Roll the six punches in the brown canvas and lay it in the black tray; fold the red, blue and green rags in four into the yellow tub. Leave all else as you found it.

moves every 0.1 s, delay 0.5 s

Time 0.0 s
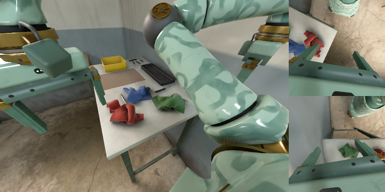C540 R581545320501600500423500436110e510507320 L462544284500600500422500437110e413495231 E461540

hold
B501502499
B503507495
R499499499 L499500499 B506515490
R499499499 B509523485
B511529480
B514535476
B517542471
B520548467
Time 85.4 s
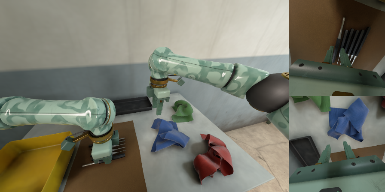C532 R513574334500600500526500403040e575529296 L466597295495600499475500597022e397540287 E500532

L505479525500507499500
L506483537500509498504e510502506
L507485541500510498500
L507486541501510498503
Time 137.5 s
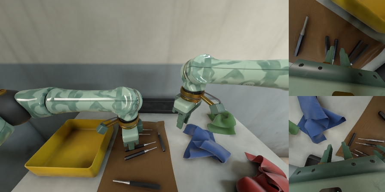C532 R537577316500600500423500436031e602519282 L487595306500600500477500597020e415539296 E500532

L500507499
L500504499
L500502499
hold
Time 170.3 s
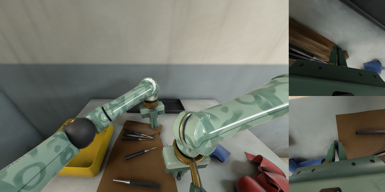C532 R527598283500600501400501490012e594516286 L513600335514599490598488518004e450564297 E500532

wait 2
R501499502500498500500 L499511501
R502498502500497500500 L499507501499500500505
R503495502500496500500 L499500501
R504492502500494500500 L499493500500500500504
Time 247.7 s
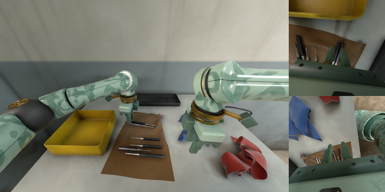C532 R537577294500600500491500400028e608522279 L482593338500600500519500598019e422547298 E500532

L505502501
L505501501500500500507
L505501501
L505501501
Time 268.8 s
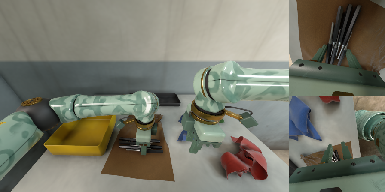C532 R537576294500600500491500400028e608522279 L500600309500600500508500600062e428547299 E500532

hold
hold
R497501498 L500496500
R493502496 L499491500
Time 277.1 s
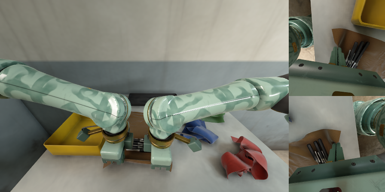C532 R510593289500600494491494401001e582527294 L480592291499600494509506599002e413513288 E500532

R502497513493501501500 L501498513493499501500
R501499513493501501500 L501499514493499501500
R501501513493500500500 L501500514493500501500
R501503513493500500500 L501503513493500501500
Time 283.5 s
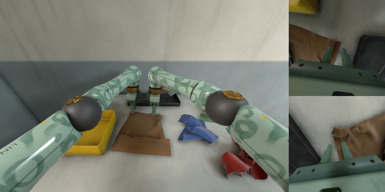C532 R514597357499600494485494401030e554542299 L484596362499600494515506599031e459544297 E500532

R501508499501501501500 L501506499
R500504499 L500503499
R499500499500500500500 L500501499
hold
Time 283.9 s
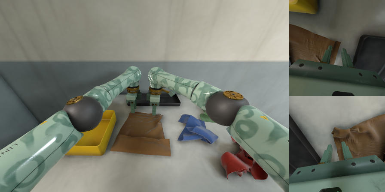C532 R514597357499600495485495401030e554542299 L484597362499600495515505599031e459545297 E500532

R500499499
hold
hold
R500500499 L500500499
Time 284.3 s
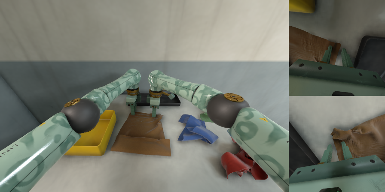C532 R514600357499600495484495401030e556544299 L484600362499600495516505599031e457547298 E500532

R500501499 L500501499
R500502499 L500501499
R500502500 L500501499
R500502500 L500501499
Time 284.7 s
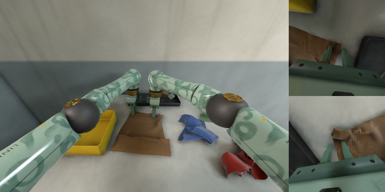C532 R514600357499600495485495401030e555544299 L484600362499600495516505599031e457547298 E500532

R500501499500500500496 L500501499501500500495
R499502498 L500502499
R499502497500500500496 L500501498500500500496
R499502496 L500501497
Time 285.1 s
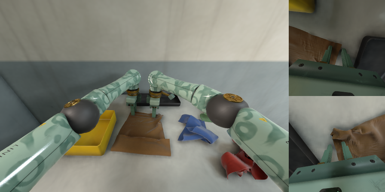C532 R514601356499600495485495401030e556544299 L484600362499600495516505599031e456547298 E500532

R500501496499500500493 L500501496499500500495
R499501495 L499501496
R500501497500500500497 L499501497499500500495
R500501497 L499501496
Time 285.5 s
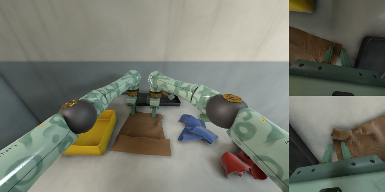C532 R514602357499600495485495401027e556544300 L484601362499600496516504599026e454548298 E500532

R500502497500500500497 L500501496500500500497
R499501497 L499501497
R499501497499500500497 L499502497500500500497
R500501497
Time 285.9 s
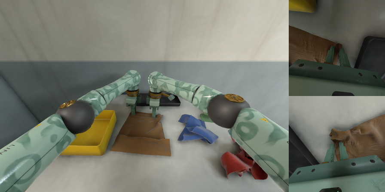C532 R513601356499600495484495401016e557544300 L484601361500600496516504599017e452549299 E500532

R500502497 L499501497499500500495
R500502497 L499501497
R500501497 L499501498
hold
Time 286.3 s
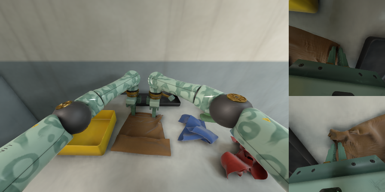C532 R513601355499600496484496401010e558544300 L484601360500600496516504599010e449550299 E500532

L500501499
hold
R500502500
hold
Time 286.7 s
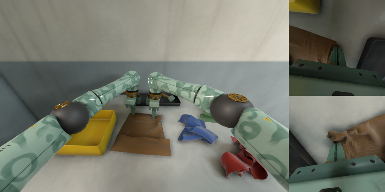C532 R513601354499600495484495401005e559544300 L484601359500600495516505599002e447550299 E500532

hold
hold
hold
hold
hold
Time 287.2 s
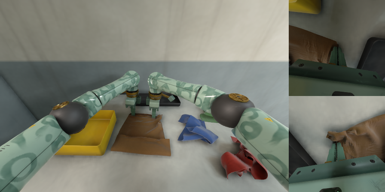C532 R513601353499600495484495401005e559544300 L484601358500600495515505599002e447550299 E500532

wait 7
R500498499501499500500 L499498499501499500500
R499494498 L498493498
R498486498502497500495 L497485497502498500500
R497479496503496500500 L497479496503496500500
R497475494504496500500 L496475493503496500500
R496473492504497499500 L495473490503497500500
R495473489503498499500 L495473487503498500500
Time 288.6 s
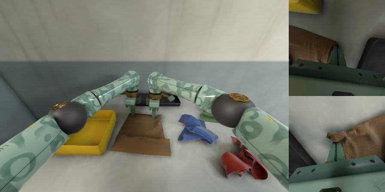C532 R513601353499600496485496401004e559544299 L484600358500600496515504599002e446550299 E500532

R495474487502499500500 L495474485503499500500
R495474486502500500500 L495474484503500500500
R495475485503500500500 L495475484502500499500
R494477483503500500500 L494476483502500499500
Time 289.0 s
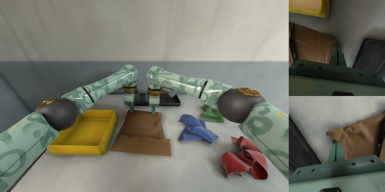C532 R512592351499600500490500400002e562539299 L482591356500600500510500600002e439547300 E500532

R495479482502500500500 L494478481502500500500
R495480480502500499500 L495480478502500500500
R495482478502500499500 L495482476502500500500
R495483476503500500500 L495483475502500500500
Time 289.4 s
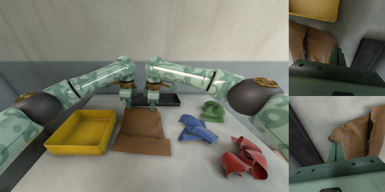C532 R509581346500600505491505400002e565532298 L480580350500600506509494599002e429542299 E500532

R495484476503500500500 L495484475502500500500
R495486478502500500500 L496485477502500500500
R496488480501500500500 L496487480
R497491485501500500500 L497491485501500500500
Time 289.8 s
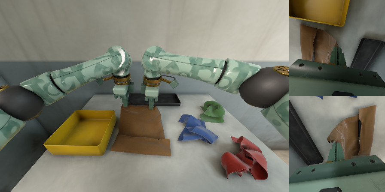C532 R507572338501600509491509401002e568525296 L477571341500600509509491599002e421536297 E500532

R498494491 L499494490
R499497496
hold
R500500499 L500499499
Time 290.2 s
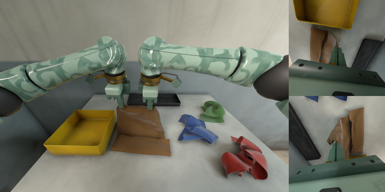C532 R505566329501599513491513401002e571518294 L475565332500599513508487599002e413530294 E500532

hold
hold
hold
hold
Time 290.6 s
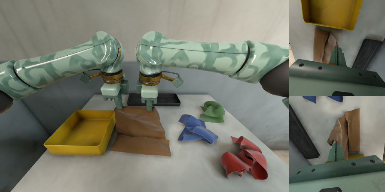C532 R504564325501599514491514401002e572516293 L475563328500599514508486599002e411528292 E500532

R500499496 L500499496
R499499492501500500500 L499499492501501499500
R498499485 L498499485
R497499480501499500500 L498500480501500499500
R497499476501499500500 L497499476
R497500473501500500500 L497500473501500500500
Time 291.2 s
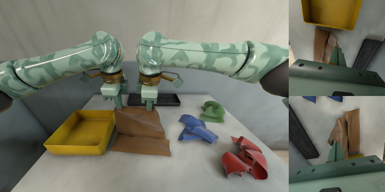C532 R504564325501599514491514401002e572516293 L475563328500599514509486599002e410528292 E500532

R497502472501500499500 L497502472501500500500
R497505472 L497504472
R497508473500500500500 L497507473
R497510474 L497510474
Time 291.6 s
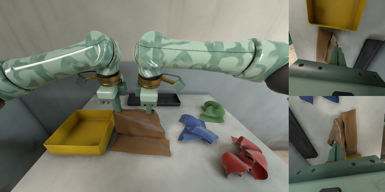C532 R504564320501599515492515402002e573514292 L474563322502599515509484598002e407527290 E500532

R497513474498500500500 L498513474499500500500
R497515475 L497515475498500500500e495509499
R498516476498500500500 L497516477497500500500
R498518477498500500500 L498518478
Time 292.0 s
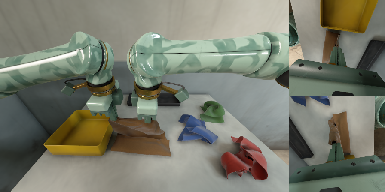C532 R502565308502599517492517402002e574510290 L473564311502599517509483598002e402525288 E500532

R498520479497500501500 L499520479498500500500
R498521482 L498521481497500500500
R498523483497500500500 L498523483497500500500
R498523484497499500500 L498524484497500500500
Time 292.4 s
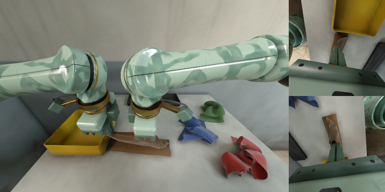C532 R501571298501599516491516402002e573510290 L471570300502599516509484598002e399527286 E500532

R499525486497499500500 L499525486497500501500
R499525489 L499524488
R499523491499500501500 L499523491499500500500
R499520493499500501500 L499520493499500500500
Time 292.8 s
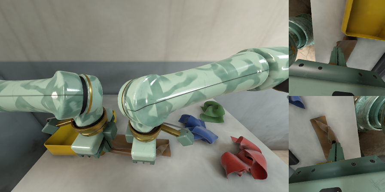C532 R500579289501599513491513401002e571513292 L470579291502599513509487599002e397532286 E500532

R500515495499500500500 L500516495499500500500
R500510497 L501510497
L500504498
R500501499
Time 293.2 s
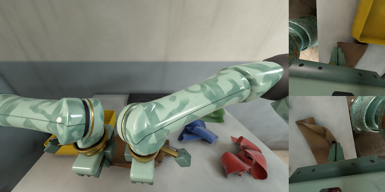C532 R499590283501600509492509401002e568519295 L470589286501600509509491599002e397538287 E500532

hold
hold
hold
R500499499500500500512
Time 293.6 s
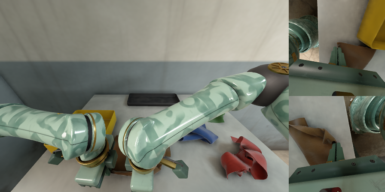C532 R499597281501600508492508401002e566524296 L470597284501600508509492599002e397543287 E500532

hold
hold
R500500500
hold
hold
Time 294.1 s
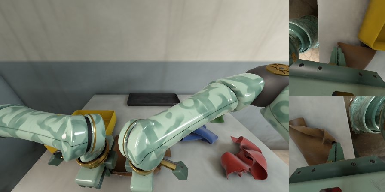C532 R499598281501600508492508401002e566524297 L470597283501600508509492599002e397544287 E500532

hold
R500500497
R501500493
R501499490499500500500
R502496488499500500504
R504490489497500501500
R506484492495500501507
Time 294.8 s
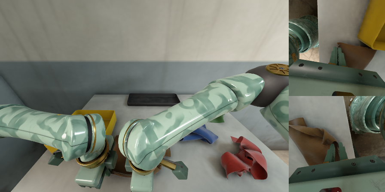C532 R499598281501600507492508401014e566524297 L470597284501600508509492599002e397544287 E500532

R510484498495500500500
R513487503496500500500
R515490507
R517492510500500500503
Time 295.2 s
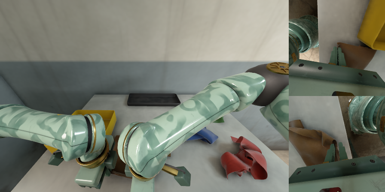C532 R500597277501600507492507401014e566523296 L470597283501600508509492599002e397544287 E500532

R518494511
R519494511
R517494510
R514495509
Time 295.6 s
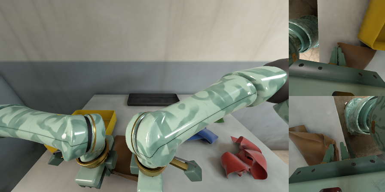C532 R504591276500600500492500400021e572520295 L470597284501600508509492599002e397544287 E500532

R510496506
R507497504
hold
hold
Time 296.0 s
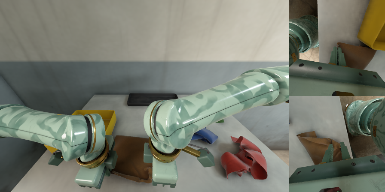C532 R511588281499600500492500400024e582520292 L470597284501600508509492599002e397544287 E500532

hold
hold
R497500500500501500503
R493501500
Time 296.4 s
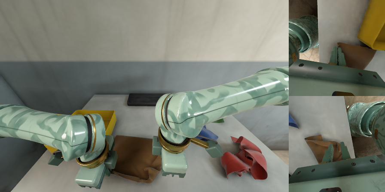C532 R516587284499600500492500400024e588520290 L470597284501600508509492599002e397544287 E500532

R488503500500500499500
R483504501e481504508
R479504502
R477505502
R480509501
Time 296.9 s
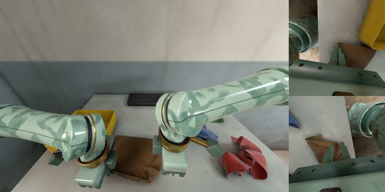C532 R516587284499600500491500400027e587520290 L470597284501600508509492599002e397544287 E500532

R486514501
R493517500
R497517500
R500513500
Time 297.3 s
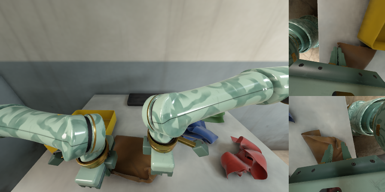C532 R509588285501600500491500400027e580521293 L470597284501600508509492599002e397544287 E500532

R500508499
R500504499
hold
hold
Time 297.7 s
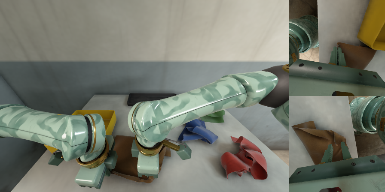C532 R503594285501600500491500400027e573525296 L470597284501600508509492599002e397544287 E500532

hold
R500499500500500500493
hold
hold
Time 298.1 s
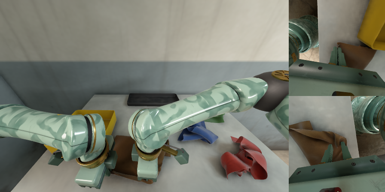C532 R502598285500600500491500400027e572528297 L470597284501600508509492599002e397544287 E500532

hold
R500500499500500500492
hold
hold
hold
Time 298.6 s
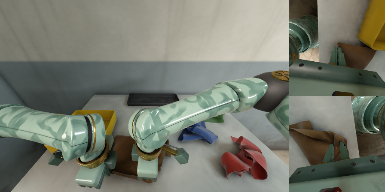C532 R502598285500600500491500400020e572528297 L470597284501600508509492599002e397544287 E500532

R500499500500500500494
hold
R500499499500500500504
hold
R500500499500500500495
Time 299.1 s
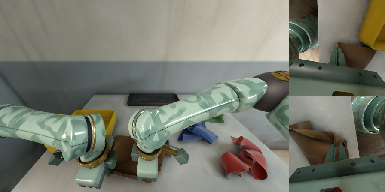C532 R502598285500600500491500400012e572528297 L470597284501600508509492599002e397544287 E500532

hold
hold
hold
hold
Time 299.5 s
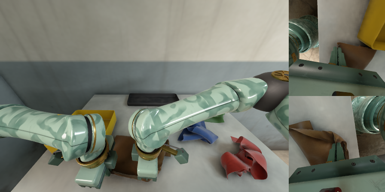C532 R502598285500600500491500400003e572528297 L470597284501600508509492599002e397544287 E500532

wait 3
R501497499
R503495499
R505492498501500501500
R507490497501500502500
R509489496500500503500
R511489495500500503500
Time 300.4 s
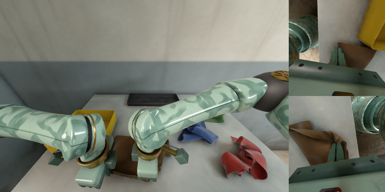C532 R502598285500600500491500400002e572528297 L470597284501600508509492599002e397544287 E500532

R514492494500500503500
R515496493500500503500
R516500492500500503500
R516502492500500502500
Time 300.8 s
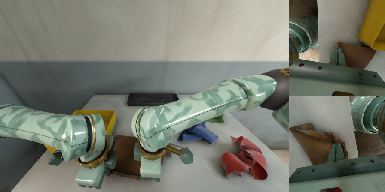C532 R504595285499600501491501400002e575526296 L470597284501600508509492599002e397544287 E500532

R515504493500500502500
R515507493500500502500
R515509494500500502500
R514508494500500501500
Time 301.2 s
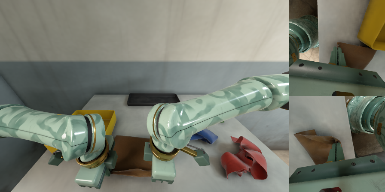C532 R510592283494600501491500400002e584525293 L470597284501600508509492599002e397544287 E500532

R513506495
R511505496
R510503497
R509502497499499496500
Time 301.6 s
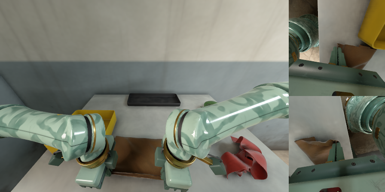C532 R515594280488599501491500400002e593528290 L470597283503600507509492599002e397544287 E500532

hold
hold
hold
hold
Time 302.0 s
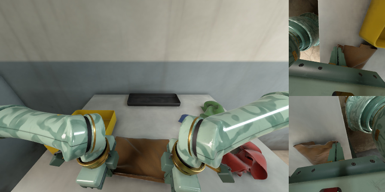C532 R518596278483599502490501400002e598532289 L471597283504600507509493599002e397545288 E500532

hold
hold
hold
R506503498499500494500
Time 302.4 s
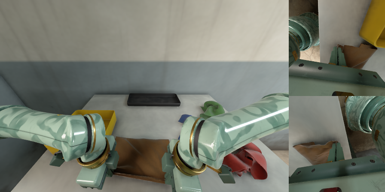C532 R518596278482598502491500400002e599533288 L472597283504600507509493599002e397545288 E500532

R504504499499500493500
R502504499499499493500
R502503499499499494500
R503502498
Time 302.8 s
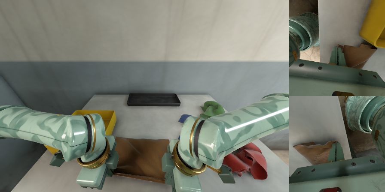C532 R518596278482598502491500400002e599533288 L472597283504600507509493599002e397545288 E500532

hold
L495500501
hold
R505501499
